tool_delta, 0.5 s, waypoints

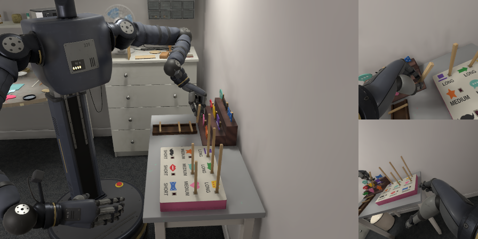R -230 593 642, 30 46 84, 95 -8 -29, 96, tips 15 -12 123, 21 106 124, 4 106 125, -13 107 122, -28 104 102. L 76 542 1108, 2 95 -30, -100 0 -7, 0, tips 15 -38 124, 16 -56 126, 7 -45 63, -10 -43 56, -22 -42 50. Base. Camera 719, 0 46 89, 100 1 0

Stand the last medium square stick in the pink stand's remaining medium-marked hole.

R500500500 L574513515500543499500t502488496i502512496m500501500r500500500l500500500 B500500500
